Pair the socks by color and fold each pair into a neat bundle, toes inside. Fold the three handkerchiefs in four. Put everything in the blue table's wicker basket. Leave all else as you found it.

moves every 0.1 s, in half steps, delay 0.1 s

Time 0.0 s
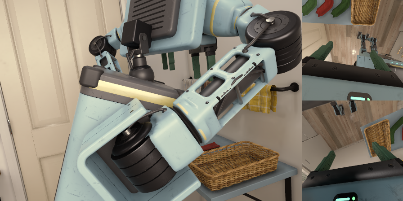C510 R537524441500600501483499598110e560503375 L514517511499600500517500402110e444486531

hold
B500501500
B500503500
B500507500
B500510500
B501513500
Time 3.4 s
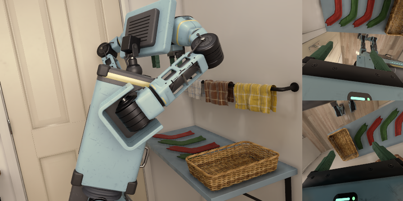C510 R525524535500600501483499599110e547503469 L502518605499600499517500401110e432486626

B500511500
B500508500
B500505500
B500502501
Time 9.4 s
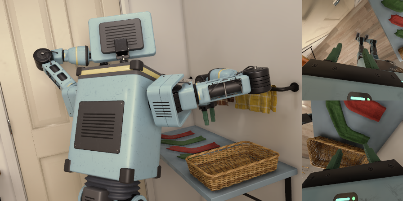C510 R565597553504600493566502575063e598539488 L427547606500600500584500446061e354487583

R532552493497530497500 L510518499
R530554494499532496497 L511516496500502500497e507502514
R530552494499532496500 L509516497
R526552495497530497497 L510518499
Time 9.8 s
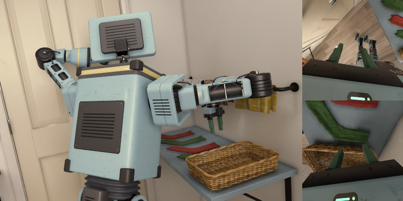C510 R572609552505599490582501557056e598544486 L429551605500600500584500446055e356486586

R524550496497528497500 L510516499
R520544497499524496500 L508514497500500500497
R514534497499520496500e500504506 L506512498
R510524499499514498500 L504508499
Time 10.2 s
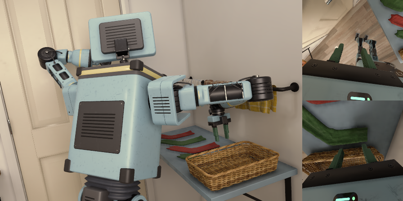C510 R577619551505599487592501539053e598546487 L431555605500600500584500446052e358485587

R504512501
R502504499500502500500
L500500500
hold
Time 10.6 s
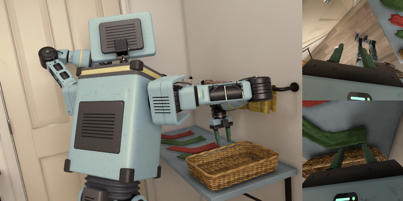C510 R578622551505599487594500534053e598546487 L431555605500600500584500446052e358485587

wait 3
L499500503501500497500
L496500508501498496500
L494500513500496494500
L493502517501494491500
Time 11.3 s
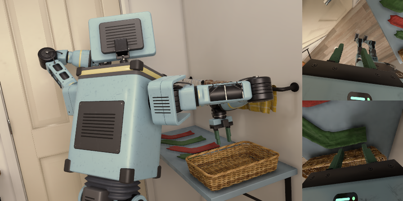C510 R578621551505599487594500534053e598546487 L431555606502600500585498447052e355487587

L493502522502494489500
L491504524502492487500
L488506527501492485500e460550512
L490510531500492483500e457560515
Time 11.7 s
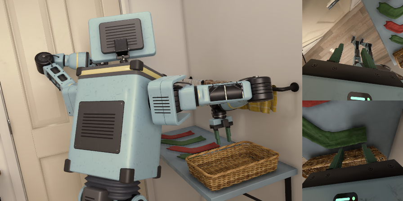C510 R578621551505599487594500534053e598546487 L429556611511599502587491451052e348495589

L490514533500492481500e460564514
L495518534502490480500e461572516
L499522532502490480500e465578521
L503526533499494479500e470584523
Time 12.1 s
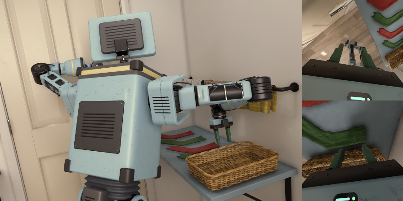C510 R578621551505599487594500534053e598546487 L428559618526597503588478457052e339511593

L509530533499496479500e478590527
L516534528497496480500e485594531
L526534525497496480500e495596534
L535536522497498480500e504594537
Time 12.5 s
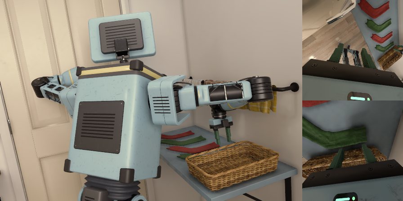C510 R578621551505599487594500534053e598546487 L430566625541591502584463460052e336532599

L544538517497502480500e516592539
L553534511498504482500e522590539
L559532505498506482500e535590541
L568528500499508484500e545584544
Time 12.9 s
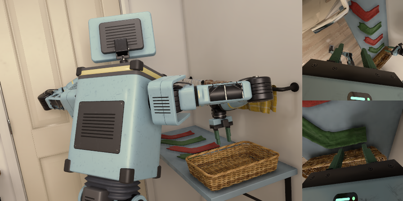C510 R578621551505599487594500534053e598546487 L440574628554584500577451460052e341552608

L570528495497508486500e548574541
L573520491499508485500e556562538
L573516485502510487500e557556535
L570512482502510489500e558548533
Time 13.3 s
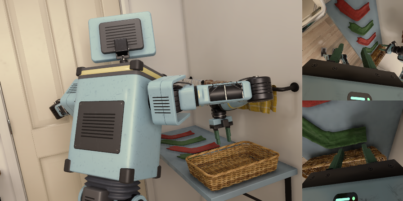C510 R578621551505599487594500534053e598546487 L456579626563578495568442456052e353567617

L567508479501512491500e557540531
L562504476501510491500e555532525
L555504477504510492500e550526521
L547502477504510492500e544520517
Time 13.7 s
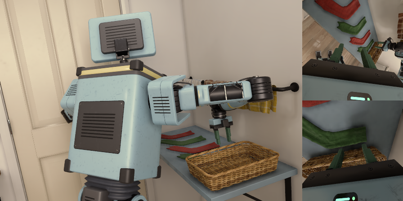C510 R578621551505599487594500534053e598546487 L470581622567573491560438450052e365575623

L540500482502508495500
L533500484501506497500
L523500488501504497500
L512498492501502497500
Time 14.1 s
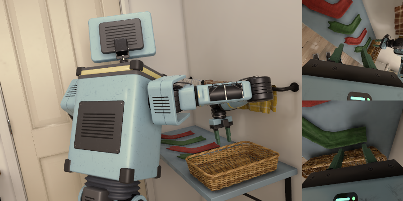C510 R578621551505599487594500534053e598546487 L479581618569571488555437445052e373578625

L505498496
hold
hold
hold
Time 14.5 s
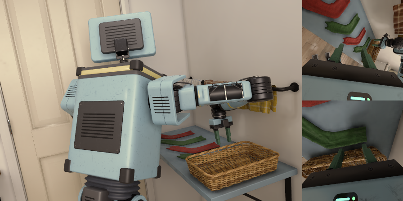C510 R578621551505599487594500534053e598546487 L480581617570571488554437444052e373578625

Le505514496
Le520536491
Le531552485
Le538558482
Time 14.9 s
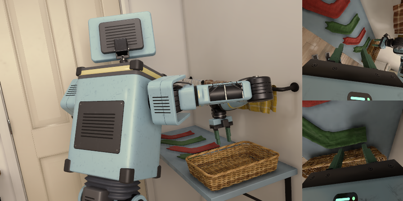C510 R578621551505599487594500534053e598546487 L480581617570571488554437444052e377585624

L500502500e542556481
Le546556480
Le552552478
Le553548475
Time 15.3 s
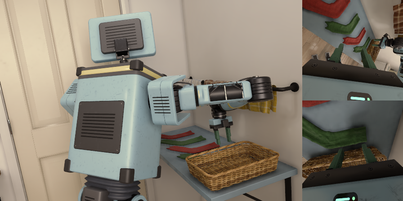C510 R578621551505599487594500534053e598546487 L480581617570571488554437444052e387597619

hold
Le513510495
hold
hold
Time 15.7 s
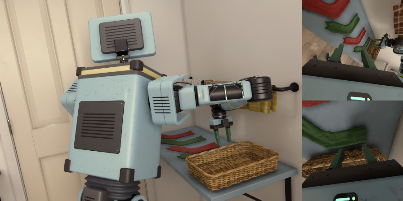C510 R578622551505599487594500534053e598547487 L480581617570571488554437444052e392601617

hold
L516514490
L536528481
L554540473
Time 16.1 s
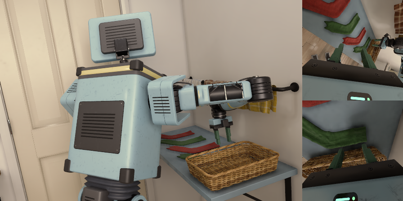C510 R578621551505599487594500534053e598546487 L483584615570571488554437444052e394602616

L565548467
L566552464e545532472
L565550461
L563546457
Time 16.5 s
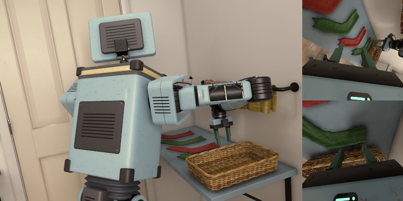C510 R578621551505599487594500534053e598546487 L498594607570571488554437444052e403609611

L560544454
L556542453e540524469
L553540450499500503500e544520468
L553540446500500513500e560508477
